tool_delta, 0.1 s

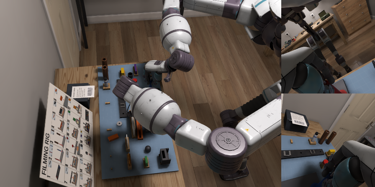R 70 1054 883, -7 100 3, -78 -7 62, 3, tips 21 46 152, 34 69 154, 8 69 154. L 89 1051 675, 9 100 4, -98 9 -18, 2, tips 22 -46 153, 34 -68 154, 8 -70 155. Base. Camera 1167, 1 79 61, 100 -1 0

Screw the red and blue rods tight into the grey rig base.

R499500499498497506497t501508498i499496498m500496498 L500500500499502506498t498490497i499504499m500508497 B500500500
